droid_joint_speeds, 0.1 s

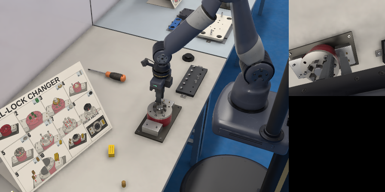R joints -24 30 107 0 42 25, 393 144 77, 1 0 -100, -1 -100 0, 17. Torso joints 535. Base. Camera 5 1190 1069, 30 -69 -66, -91 -40 0

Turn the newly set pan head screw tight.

[0.06, 0.12, -0.22, 0.00, 0.10, -0.06, 0.85, 0.000, 0.000, 0.000, 0.00]
